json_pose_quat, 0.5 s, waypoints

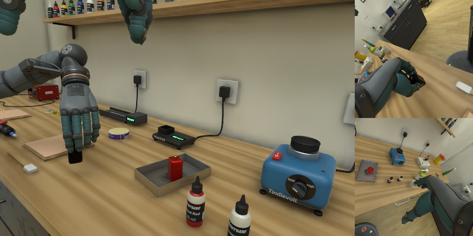R 380 46 309, 0 0 -100, 100 0 0, 96, tips 15 -12 123, 21 106 124, 4 106 125, -13 107 122, -28 104 102. L 282 313 84, 1 -3 -100, -28 96 -4, 24, tips 16 -28 124, 21 -68 125, 4 -66 126, -12 -62 122, -28 -63 109. Camera 448 -190 286, 14 95 -27, 99 -13 5
{"right": {"position": [0.380, 0.046, 0.309], "rotation": [0.000, -0.707, -0.707, 0.001], "gripper": 0.096, "thumb": [0.015, -0.012, 0.123], "index": [0.021, 0.106, 0.124], "middle": [0.004, 0.106, 0.125], "ring": [-0.013, 0.107, 0.122], "little": [-0.028, 0.104, 0.102]}, "left": {"position": [0.282, 0.313, 0.084], "rotation": [0.004, -0.143, 0.989, -0.018], "gripper": 0.024, "thumb": [0.016, -0.028, 0.124], "index": [0.021, -0.068, 0.125], "middle": [0.004, -0.066, 0.126], "ring": [-0.012, -0.062, 0.122], "little": [-0.028, -0.063, 0.109]}}

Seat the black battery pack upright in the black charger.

{"right": {"rotation": [0.000, -0.707, -0.708, 0.002]}, "left": {"position": [0.324, 0.355, 0.107], "rotation": [0.011, -0.315, 0.949, -0.020], "gripper": 0.009, "thumb": [0.018, -0.062, 0.109], "index": [0.020, -0.049, 0.119], "middle": [0.005, -0.049, 0.119]}}
